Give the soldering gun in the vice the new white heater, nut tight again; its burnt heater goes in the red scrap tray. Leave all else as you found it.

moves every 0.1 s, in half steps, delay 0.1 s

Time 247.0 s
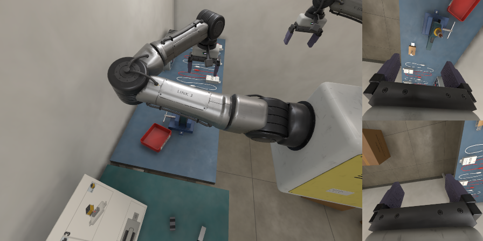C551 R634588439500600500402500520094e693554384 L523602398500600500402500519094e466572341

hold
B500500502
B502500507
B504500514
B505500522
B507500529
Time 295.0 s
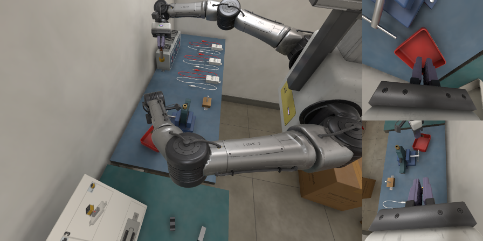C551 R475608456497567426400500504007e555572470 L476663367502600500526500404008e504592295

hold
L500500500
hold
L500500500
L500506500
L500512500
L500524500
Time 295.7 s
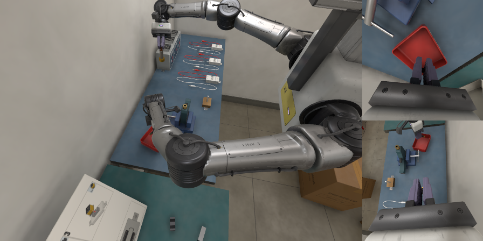C551 R474608456497567426400500504007e555572470 L475665366500600500526500404008e504593295

L500534500e501512508
L500538500
L498536500
L498528500
L500518500500500502528
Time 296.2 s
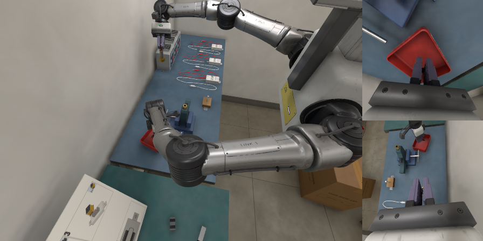C551 R474608456497567426400500504007e555571470 L475673366501600500526500404008e505597297

L500508500
hold
hold
hold
hold
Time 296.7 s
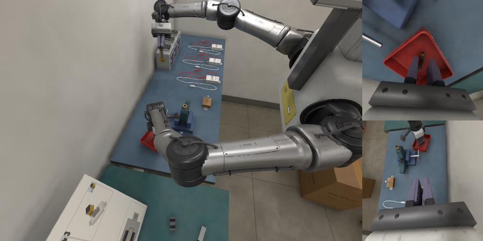C551 R474608456497567426400500504007e555571470 L475676366500600500526500404026e505598297

hold
hold
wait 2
L498484500
L500466502500500498500
L509438509502502496500
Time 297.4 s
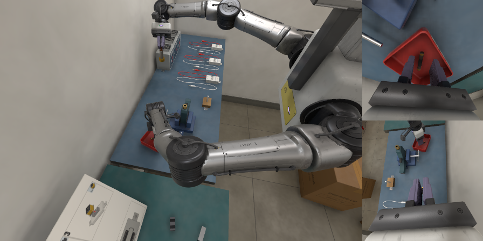C551 R475608456497567426400500504007e555571470 L475675366500600500526500404036e505598297

L520418519503504494500e497456494
L534410532503506488500e495452505
L545414544502508484500
L552416551502510482500
L556418553504510482500
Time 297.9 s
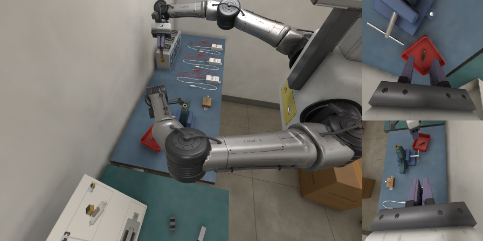C551 R474608456497567426400500504007e555571470 L481654373508600502522500403036e504588297

L562430556505512478500
L569442563503512476500
Re500500500 L576462570503514474500e501494561
L580478574503514472500
L581492576501514472500
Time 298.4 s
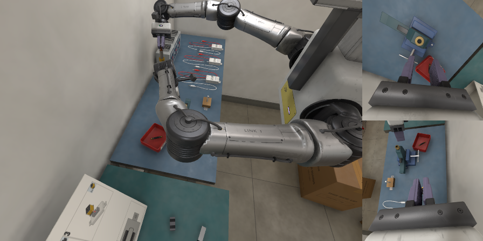C551 R474608456497567426400500504007e555571470 L499637389527596503511500401036e503583308

L583500577501514472500
L584510575501514472500
L580518572501514472500
L576530570499514474500e526540584
L576540568499514476500e530540582
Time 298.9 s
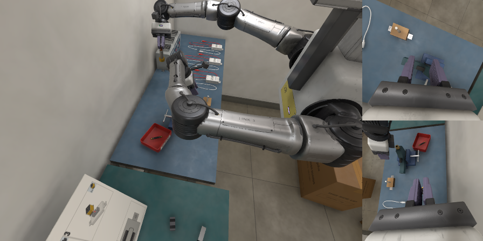C551 R474608456497567426400500504007e555571470 L521638409551586499498500400036e507592328

L575546565499512476500
L571552563499512476500
L567554560499512478500
L560560556496512479500
L540568537498508486500
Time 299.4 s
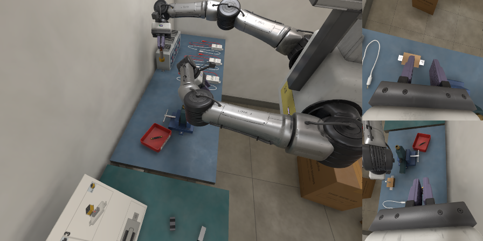C551 R474608456497567426400500504007e555571470 L540650426569572490486500401036e518605351

L520574519
L505568505500500500500
L500554500e521520513
L498536500
L498520500
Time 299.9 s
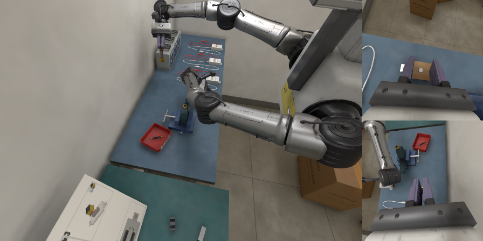C551 R474608456497567426400500504007e555571470 L546668432573567486482500402036e528616360

L500510500
hold
hold
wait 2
L500498502
L502498504500500500464
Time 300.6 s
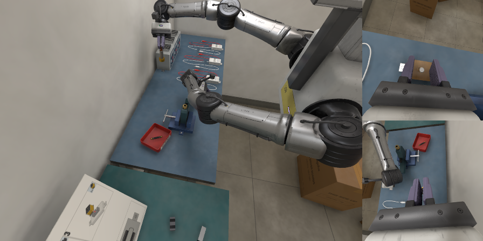C551 R474608456497567426400500504007e555571470 L546670432573567487482500402036e529617361

hold
hold
hold
hold
hold
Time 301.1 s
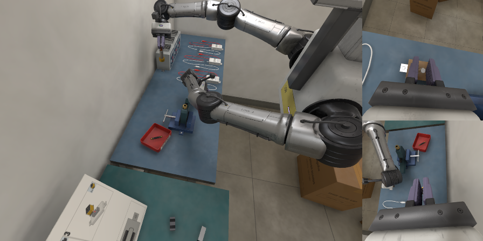C551 R474608456497567426400500504007e555571470 L546670432573567487482500402015e530617362

hold
hold
hold
L498494500
L500488500
L500476500
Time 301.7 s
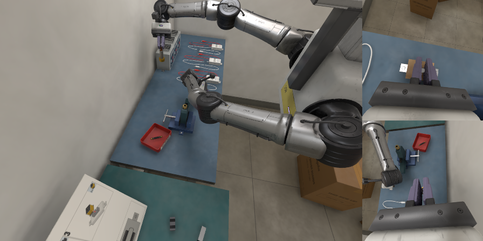C551 R475608456497567426400500504007e555571470 L546670432573567487482500402008e529616361

L500466500
L498452500
L496440498500498498500
L484432484500492498500e460462461
L468426466500484500500e445458439
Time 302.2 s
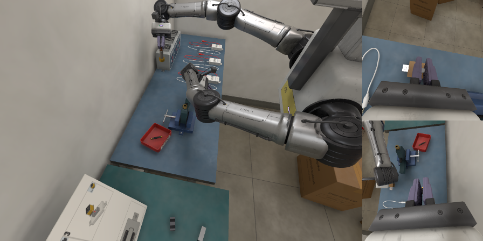C551 R475608457497567426400500504007e555571470 L546659432573567487483500402008e525612359

L454426450500478500500
L446428443500474498500
L447430441498472498500
L445432441498472500500
L443436439500472500500
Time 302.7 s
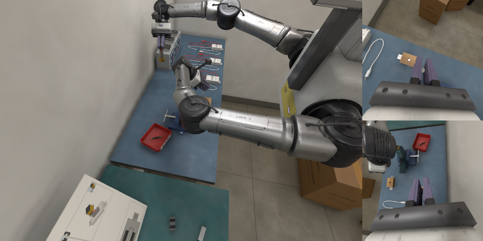C551 R474608456497567426400500504007e555571470 L535640419574567502503500400008e511602338

L439444434500472498500e471466404
L434460430500468500500
L430476427500466500500
L434492432500468500500
L443506441500472498500
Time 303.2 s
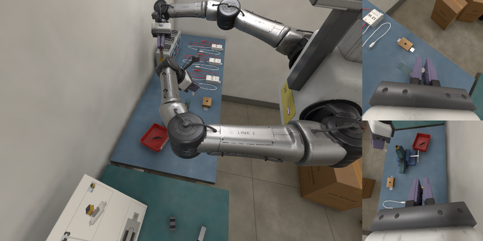C551 R474608456497567426400500504007e555571470 L520628403571567521528500404008e504595311

L466520464500482500500
L488526486
L498524500
L500516502
L500508500
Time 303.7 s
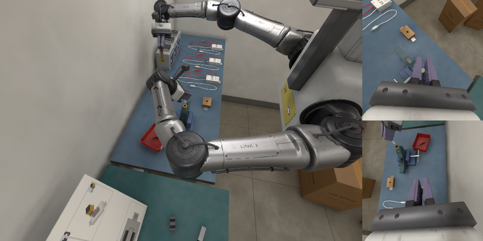C551 R475608457497567426400500504007e555571470 L510631393567567533544500410008e504598300

hold
hold
hold
L500504502
L500508502
L500512500
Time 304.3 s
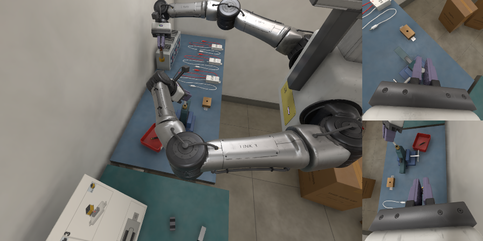C551 R474608456497567426400500504007e555571470 L510633393567567533544500410008e504598300

L500512500
L498510500
L500508500
hold
L500502500
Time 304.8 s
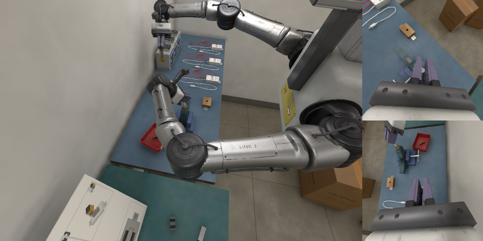C551 R474608456497567426400500504007e555571470 L510635393567567533544500410008e505600300

hold
hold
L500502500
L500506500
L500512500
L500512500
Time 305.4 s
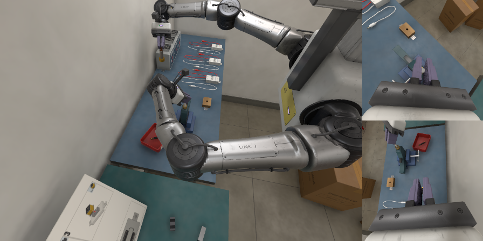C551 R474608456497567426400500504007e555571470 L510637393567567533544500410008e505600300

L500512500
L500508502500500500527
L500504502
hold
L500504500
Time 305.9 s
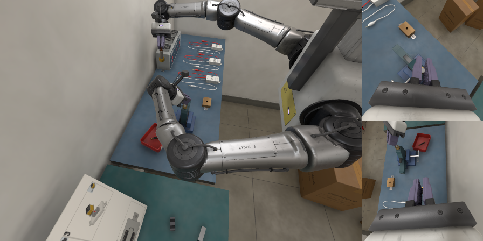C551 R474608456497567426400500504007e555571470 L510638393567567533544500410009e505602301

hold
hold
hold
hold
hold
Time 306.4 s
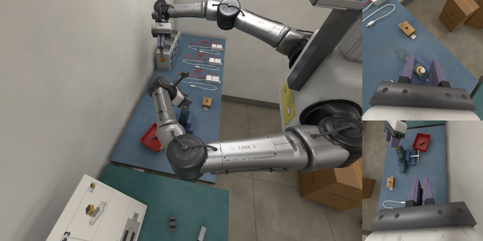C551 R474608456497567426400500504007e555571470 L510639393567567533544500410035e505602301

hold
hold
R508500487500496500500 L500490500
R516500468500488500500 L500476500e496480502
R529498441500478500500 L500456500
R540498420500470500500 L499440494500498500500
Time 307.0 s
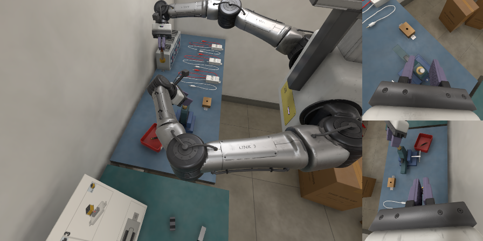C551 R476608453500567426400500500007e556570471 L510637393567567533544500410035e505600300

R547498407500466500500 L498438469500496500500
R550498401500464500500e505468495 L497446443500492500500
R550500399500464500500e497472488 L495466421500488500500
R552500400500462500500e492476481 L495480407500486498500
R552500402500462500500e489482476 L496488401500486498500
